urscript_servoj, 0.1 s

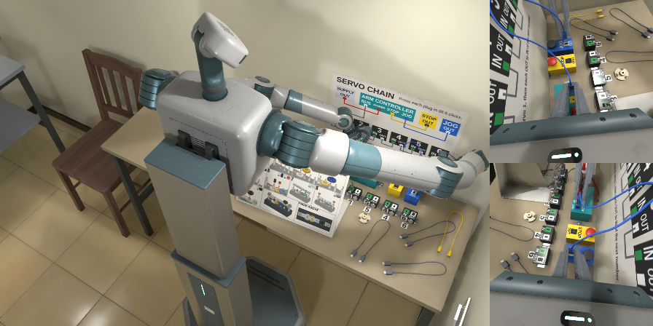R joints 52 57 -81 50 126 -71 -115, 553 -513 93, -4 57 -82, 100 2 -3, 14. L joints 58 -14 -97 50 84 -40 -31, 553 -332 91, -1 -58 -82, -100 1 1, 14. Torso joints 925. Base. Camera -666 -629 1528, 52 40 -75, 53 -84 -8
servoj([0.9018, 0.9959, -1.4117, 0.8724, 2.1904, -1.2410, -2.0102]) # right
rq_move(227) # right
servoj([1.0209, -0.2401, -1.6998, 0.8773, 1.4640, -0.6899, -0.5454]) # left
rq_move(228) # left
set_torso([0.925])
set_base([0.000, 0.000, 0.0000])

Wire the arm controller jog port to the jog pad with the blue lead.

servoj([0.9005, 1.0004, -1.4116, 0.8881, 2.1880, -1.2338, -2.0011]) # right
rq_move(254) # right
servoj([1.0227, -0.2315, -1.7019, 0.8920, 1.4584, -0.6889, -0.5357]) # left
rq_move(254) # left
set_base([0.000, 0.000, 0.0003])
